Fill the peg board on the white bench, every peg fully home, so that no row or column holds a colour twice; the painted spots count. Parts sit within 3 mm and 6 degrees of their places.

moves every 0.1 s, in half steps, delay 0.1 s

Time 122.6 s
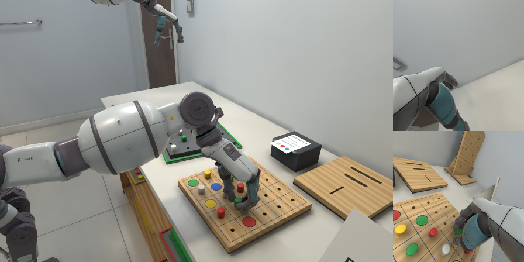C528 R521615369500600500577500436009t521544653i534573654m509575654e392571346 L464545569500600500423500437119t522514652i530370654m506370654e330479574

R500500500t500508498
Ri499496499m500495498
Rt500508498i499497499
R500508500t500508498
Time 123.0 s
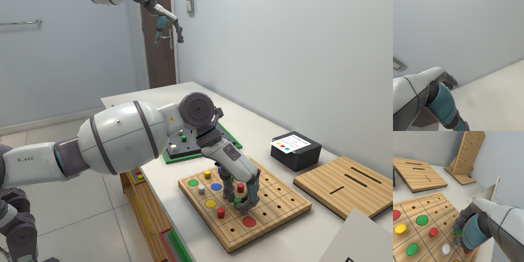C528 R521615369500600500577500436010t521544653i534573654m509575654e392571346 L464545569500600500423500437119t522514652i530370654m506370654e330479574

R500520500t500507498
R500524500m500496498
R500514500t500506498
Rt500507498i500498499
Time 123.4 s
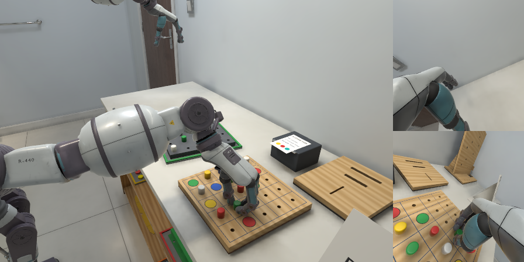C528 R521618368500600500577500436010t521543653i534573654m509574654e392572346 L464545569500600500423500437119t522514652i530370654m506370654e330479574

Rt500509498
Rt500510497i499497499m500495498
Rt500508498i499497499m500496499
Rt500503499i500499500m500499500
Rt500499500i501500500m500501500
Rt500499500i500501500
Rt500499500i500501500m500501500
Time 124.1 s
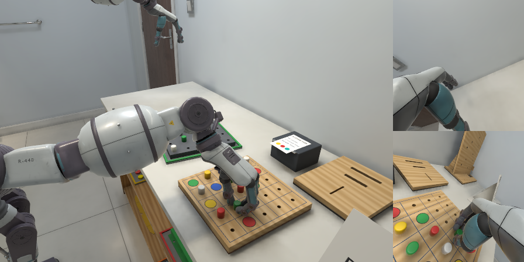C528 R521618368500600500577500436011t521543653i534573654m509576654e392572346 L464545569500600500423500437119t522514652i530370654m506370654e330479574

Rt500498500i500502500m500501500
Rt500496500i500503500m500503500
Rt500494500i500504500m500504500
Ri500502500
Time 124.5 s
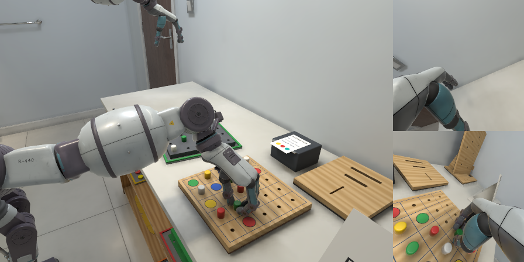C528 R521618368500600500577500436015t521542652i534576654m509578654e392572346 L464545569500600500423500437119t522514652i530370654m506370654e330479574

Rt500494501m500500499
R500502502t500495501m500498500
R500490502t500495501
R498474502m500498500
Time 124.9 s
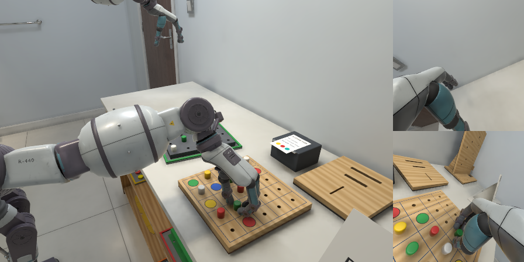C528 R521618369500600500577500436020t521538653i534577654m509579654e392572346 L464545569500600500423500437119t522514652i530370654m506370654e330479574

R499452504500500500500m500499500e510488488
R496438511t500501500i500501500m500501500
R490434533500498500500
R484442559m500501501
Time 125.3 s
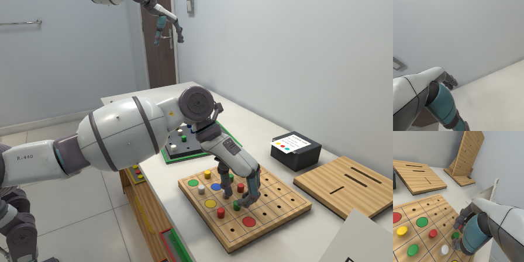C528 R521608370501600500577500436022t521536653i534578654m509578654e393570345 L464545569500600500423500437119t522514652i530370654m506370654e330479574

R478460582500496502500t501501500i499501501
R474478599500494502500
R471494608500492502500
R469498608500492500500e507514543
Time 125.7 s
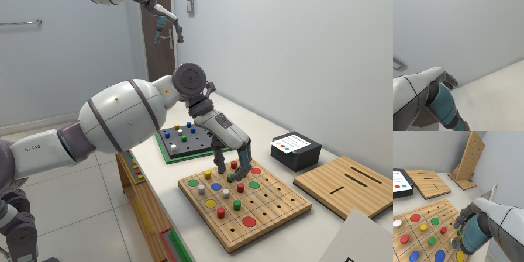C528 R516601387501600501579500439022t521537653i533579655m509579655e395573352 L464545569499600500423500437119t522514652i530370654m506370654e330479574

R469500608500494502500
R471498606500494502500
R471500608500494502500
R471500608500494500500
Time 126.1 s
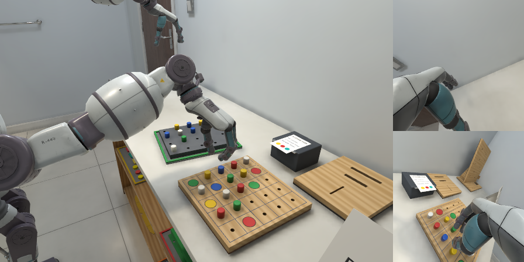C528 R510601409500600500582500442022t522537653i533579655m509579655e396576363 L464545568500600500423500437119t522514652i530370654m506370654e330479574

R469500608500492500500e505512556
R469500608500492500500e507508556
R471500606500494500500e506508560
R471500608500494500500e506508566
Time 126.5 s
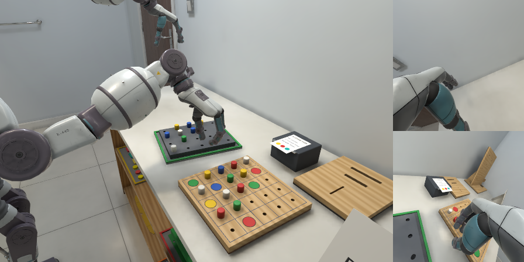C528 R504601431500600500584500446022t522537653i533579655m509579655e397578374 L464545569499600500423500437119t522514652i530370654m506370654e330479574

R471500608500494502500e504506567
R469502608500492502500e504504567
R469500608502492500500e502502567
R471504606500494500500e500502567
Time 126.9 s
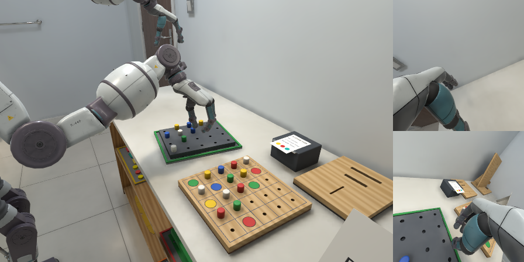C528 R498601453500600500587500450022t522537653i533579655m509579655e398579388 L464545569500600500423500437119t522514652i530370654m506370654e330479574

R472508600500494500500e499502566
R475514589500494500500e495500556
R481528567500494500500
R487534548502496500500
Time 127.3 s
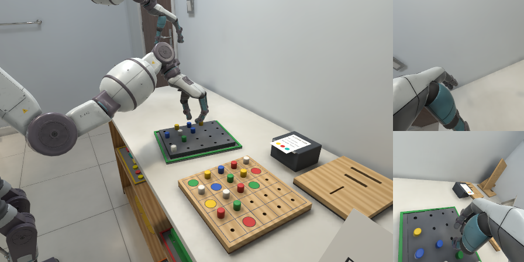C528 R492603472500600500589500454022t522537653i533579655m509579655e397579400 L464545569499600500423500437119t522514652i530370654m506370654e330479574

R493538524
R496532509
R500518502
R500512500
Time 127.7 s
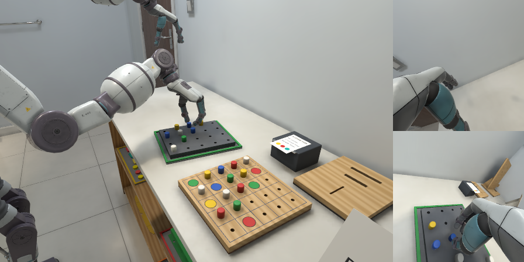C528 R491609477500600500589500455022t522537653i533579655m509579655e395580402 L464545569500600500423500437119t522514652i530370654m506370654e330479574

hold
hold
hold
hold
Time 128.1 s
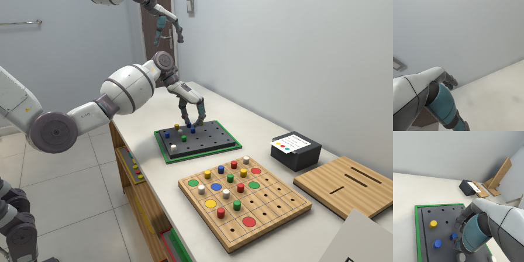C528 R491610477500600500589500455022t522537653i533579655m509579655e395580402 L464545569500600500423500437119t522514652i530370654m506370654e330479574

R502518500
R502534500
R500540498
R500528500
R500516500
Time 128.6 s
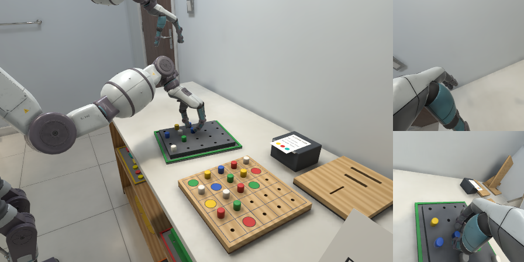C528 R491616477500600500589500455022t522537653i533579655m509579655e393581401 L464545569500600500423500437119t522514652i530370654m506370654e330479574

R500510500
hold
hold
hold
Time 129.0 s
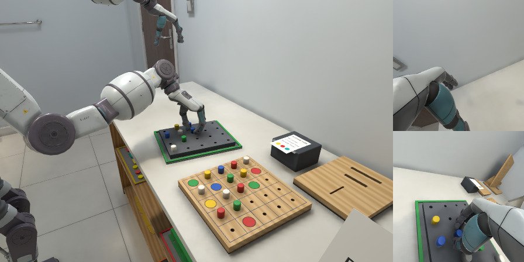C528 R491618477500600500589500455022t522537653i533579655m509579655e393581401 L464545569500600500423500437119t522514652i530370654m506370654e330479574

Rt500502500i500497500m500498500
Rt500505500i500494500m500495500
Ri500494500m500495500
Rt500505500m500496500
Rt500505499i500496499m500497499
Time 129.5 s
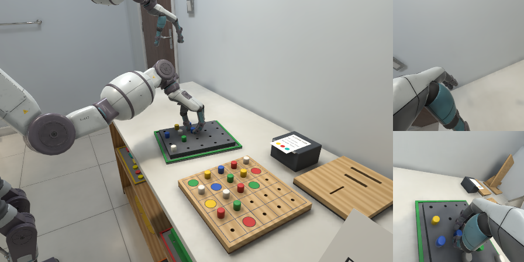C528 R491618477500600500589500455013t522541653i533574655m509574655e393581401 L464545569500600500423500437119t522514652i530370654m506370654e330479574

Rt501512496i499493497m500495497
R500498500t501515495i499493497m500493496
R500490500t501511496i499495498m500495497
R500478500t501512497i499494499m500493498
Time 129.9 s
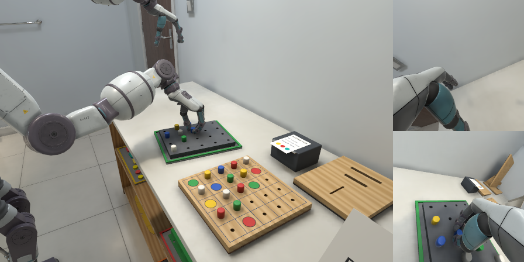C528 R491617477500600500589500455009t522543653i534572654m509574654e393581401 L464545569500600500423500437119t522514652i530370654m506370654e330479574

R500462500t501513496i499493498m500492497
R502450498t501514496e518490496
R510440488t500512496m499493497
R521440471500502500500t500511497i499495498m499494498
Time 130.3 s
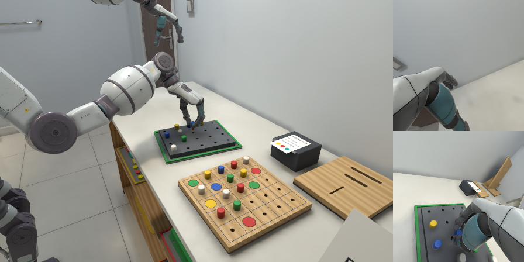C528 R492608476501600501589500455009t522543653i534571654m509574654e396580401 L464545569500600500423500437119t522514652i530370654m506370654e330479574

R538452445500506502500t500509498i499496499
R552468424498506502500m500495498
R563484411498508500500t501508498
R565494409500508500500t501507498i499497499m500496498e525484454
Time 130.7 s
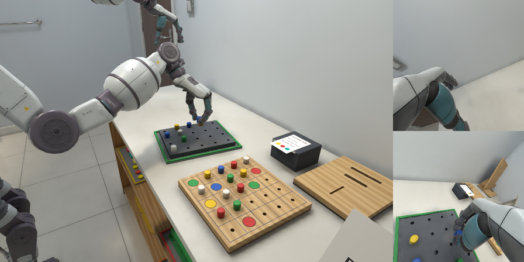C528 R501601462500600500587500451009t522543653i534571655m509574655e401577395 L464545569500600500423500437119t522514652i530370654m506370654e330479574

R565500409500508500500t500505498i499498499e525484452
R565500409500506500500t500504499m500497499e523482454
R565500411500506500500e520482459
R565498409500508498500t500507498m500496498e521480461
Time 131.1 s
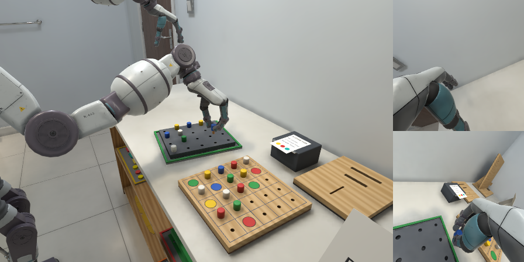C528 R515601444499600500585501447010t522542653i534572654m509574655e406573386 L464545569500600500423500437119t522514652i530370654m506370654e330479574

R563500409500508498500t500508498i499497499e521480463
R565500409500508498500e521478465
R565500409500508500500e524476468
R565500409500508500500e525474470
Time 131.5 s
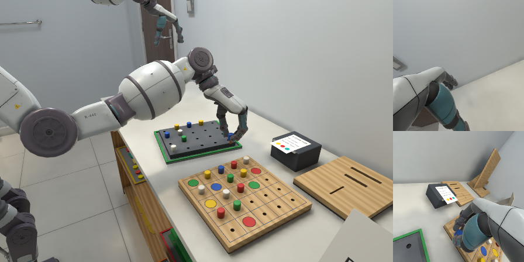C528 R528601426499600500582501443010t522542653i533572654m509574654e410568380 L464545569500600500423500437119t522514652i530370654m506370654e330479574

R565500411500506498500e525472472
R563500411500506498500e525470474
R560502416500508498500
R554506424500508498500
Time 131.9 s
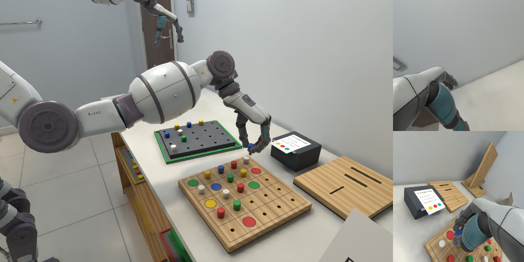C528 R541601408499600500579501439010t522542653i533572654m509574654e416562375 L464545569500600500423500437119t522514652i530370654m506370654e330479574

R545512440500506498500
R535516452500504498500
R521522471
R511522483
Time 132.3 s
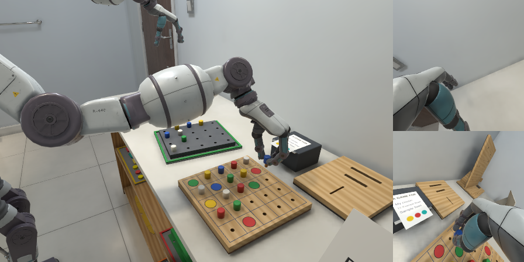C528 R548604397499600500577501436010t522542653i533572654m509574654e419558374 L464545569500600500423500437119t522514652i530370654m506370654e330479574

R503518495
R500512500
hold
hold
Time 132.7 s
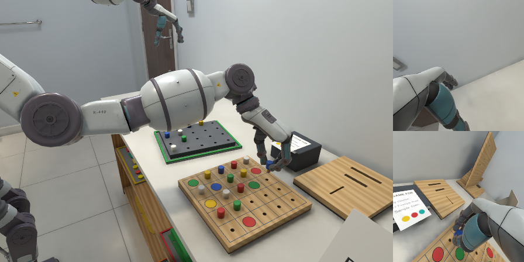C528 R549607397500600500577500436010t522542653i533572654m509574654e419559374 L464545569500600500423500437119t522514652i530370654m506370654e330479574

hold
R500518502
R499534504
R499540504
R500528502
